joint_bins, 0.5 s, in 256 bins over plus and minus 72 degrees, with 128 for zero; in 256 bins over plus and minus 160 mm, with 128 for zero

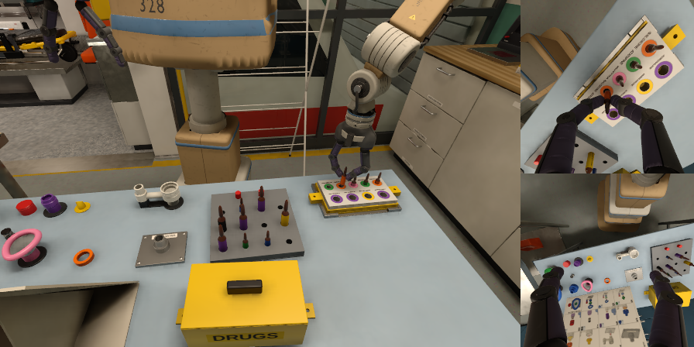R joints 130 17 -99 123 -71 33 108, 282 -131 347, 0 0 -100, 0 100 0, 126, tips 0 -74 146, 0 74 147. L joints 89 77 -125 121 -58 -18 9, 227 436 72, 0 0 -100, 49 87 0, 6, tips 0 12 145, 0 -11 146. Torso joints 638. Base. Camera 787 295 505, -77 -11 -63, -15 99 1

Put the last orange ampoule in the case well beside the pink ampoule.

128 128 128 128 128 128 128 255 128 128 128 128 128 128 126 127 127 127 130 127 128 0 128 128 128 128 128 128 128 128 128 128
